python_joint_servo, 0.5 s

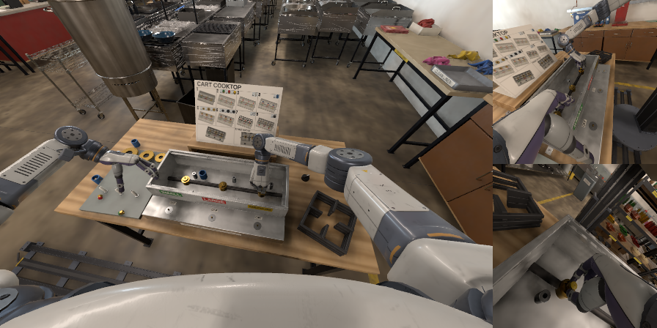R joints 65 9 -94 49 104 -93 -133, 501 -73 861, 0 -1 -100, -99 14 0, 3, tips 15 34 123, 18 60 124, 7 44 65, -10 41 58, -22 41 52. L joints 38 67 -43 77 119 -87 -52, 442 391 1011, -44 -23 -87, -47 88 0, 96, tips 15 12 123, 21 -106 124, 4 -106 125, -13 -107 122, -28 -104 102. Torso joints 821. Base. Head 0 52. Camera 125 1 1525, 62 0 -79, 0 -100 0
right.servo_j([1.140, 0.164, -1.641, 0.857, 1.811, -1.626, -2.326])
right.gripper.move(0.003)
right.move_thumb(0.015, 0.034, 0.123)
right.move_index(0.018, 0.060, 0.124)
right.move_middle(0.007, 0.044, 0.065)
right.move_ring(-0.010, 0.041, 0.058)
right.move_little(-0.022, 0.041, 0.052)
left.servo_j([0.659, 1.167, -0.744, 1.345, 2.076, -1.521, -0.916])
left.gripper.move(0.096)
left.move_thumb(0.015, 0.012, 0.123)
left.move_index(0.021, -0.106, 0.124)
left.move_middle(0.004, -0.106, 0.125)
left.move_ring(-0.013, -0.107, 0.122)
left.move_little(-0.028, -0.104, 0.102)
torso.move(0.821)
base.move(0.000, 0.000, 0.000)
head.move(-0.001, 0.907)

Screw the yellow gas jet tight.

right.servo_j([1.087, 0.346, -1.548, 1.052, 1.893, -1.360, -1.863])
right.gripper.move(0.000)
right.move_thumb(0.019, 0.064, 0.109)
right.move_index(0.021, 0.030, 0.109)
right.move_middle(0.007, 0.045, 0.063)
right.move_ring(-0.010, 0.043, 0.056)
right.move_little(-0.021, 0.042, 0.051)
left.servo_j([0.661, 1.167, -0.744, 1.343, 2.076, -1.523, -0.916])
